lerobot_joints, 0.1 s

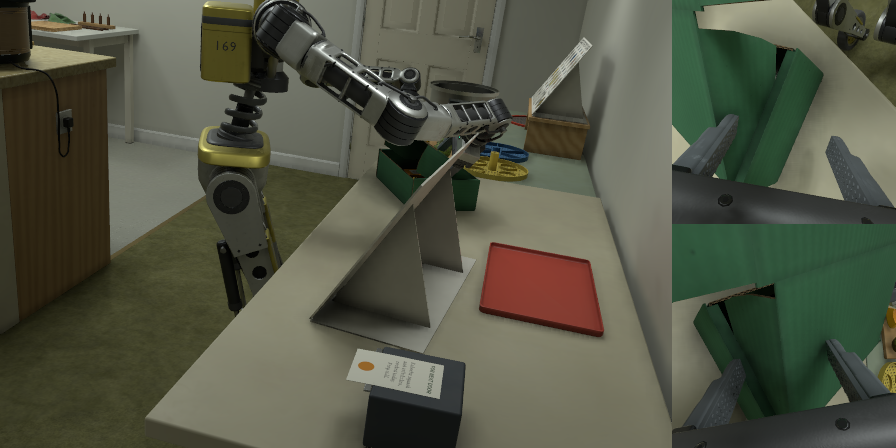R joints 59 32 -64 73 107 -82 -148, 467 -81 120, -28 64 -71, 12 76 64, 79. L joints 36 46 -37 85 97 -86 -146, 434 200 94, -14 -67 -73, -27 74 -62, 86. Torso joints 452. Base. Camera -35 -1640 542, 15 92 -36, 99 -12 10
{"right_j1.pos": 58.8, "right_j2.pos": 32.1, "right_j3.pos": -63.6, "right_j4.pos": 73.0, "right_j5.pos": 106.7, "right_j6.pos": -82.0, "right_j7.pos": -147.8, "right_grip.pos": 72, "left_j1.pos": 35.8, "left_j2.pos": 45.8, "left_j3.pos": -37.3, "left_j4.pos": 85.2, "left_j5.pos": 97.3, "left_j6.pos": -86.4, "left_j7.pos": -146.1, "left_grip.pos": 78, "t1.pos": 451.6, "forward.pos": 0.0, "left.pos": 0.0, "turn_left.pos": 0.0}

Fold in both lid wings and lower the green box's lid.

{"right_j1.pos": 58.3, "right_j2.pos": 32.1, "right_j3.pos": -63.4, "right_j4.pos": 73.1, "right_j5.pos": 106.5, "right_j6.pos": -81.3, "right_j7.pos": -148.5, "right_grip.pos": 78, "left_j1.pos": 35.9, "left_j2.pos": 45.8, "left_j3.pos": -37.3, "left_j4.pos": 85.1, "left_j5.pos": 97.4, "left_j6.pos": -86.4, "left_j7.pos": -146.2, "left_grip.pos": 79, "t1.pos": 451.9, "forward.pos": 0.2, "left.pos": 0.0, "turn_left.pos": 0.0}
